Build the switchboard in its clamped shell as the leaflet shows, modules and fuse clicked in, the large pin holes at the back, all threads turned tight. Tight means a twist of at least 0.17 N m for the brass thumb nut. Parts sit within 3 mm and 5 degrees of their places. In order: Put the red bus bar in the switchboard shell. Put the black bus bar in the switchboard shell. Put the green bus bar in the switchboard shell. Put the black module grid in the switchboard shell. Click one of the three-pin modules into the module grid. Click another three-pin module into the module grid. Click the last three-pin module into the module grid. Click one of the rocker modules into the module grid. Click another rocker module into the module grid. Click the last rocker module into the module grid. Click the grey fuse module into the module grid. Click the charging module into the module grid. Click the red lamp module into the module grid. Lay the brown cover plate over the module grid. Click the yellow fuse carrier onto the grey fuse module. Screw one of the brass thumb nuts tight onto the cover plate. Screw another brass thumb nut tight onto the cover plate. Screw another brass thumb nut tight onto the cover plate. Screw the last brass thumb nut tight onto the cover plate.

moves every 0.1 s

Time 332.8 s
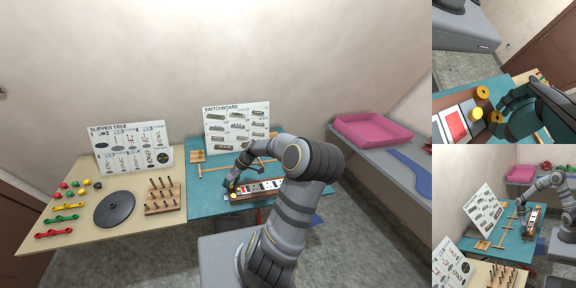C544 R516661336500600500419500442022t514522604i521557605m505557605e547564296 E490544

R501501501500429500500i500502500
R501500500499430500500t499502500i499496500m501497500
R500500500500440500500t499504500i499494500m501495500
R500500501500453500500
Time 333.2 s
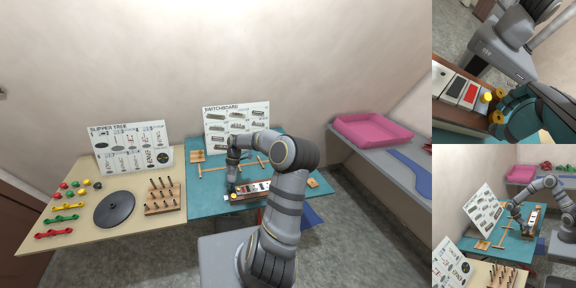C544 R517661336499600499486499401021t513522604i520555606m505556606e544569305 E490544

R500501501500471500500t499504501i500499500m500501500
R500501501500488499500t500502500i500496499m500498499
R501501501500507499500t500508498i499493498m499494498
R501500500500524499500t501513495i499490497m499491497
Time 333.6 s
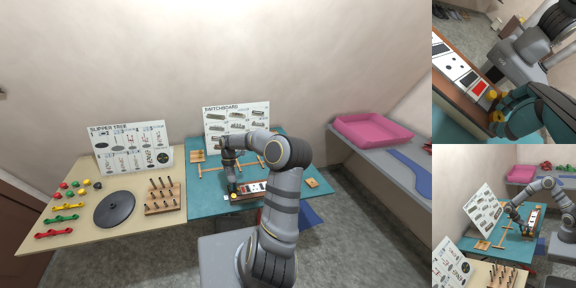C544 R517661337500600499507499400019t513524605i520554606m505556605e542570306 E490544

R501500500500543500500t501514495m499491497
R500500501500558500500t502515495i499490497m500490497
R500500501500567500500
R500500501500570500500
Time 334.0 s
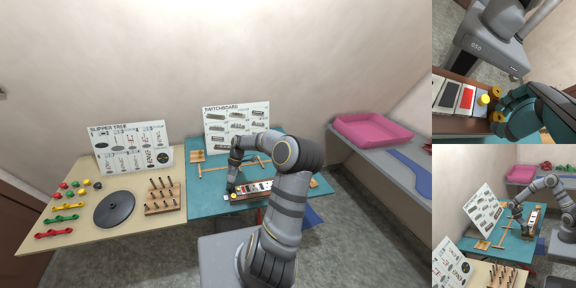C544 R517661336500600500451500413017t513525604i521553605m505554605e546568302 E490544

R500499501500571500500
R500499502500570500500
R501500502500560500500
R501500502500547500500
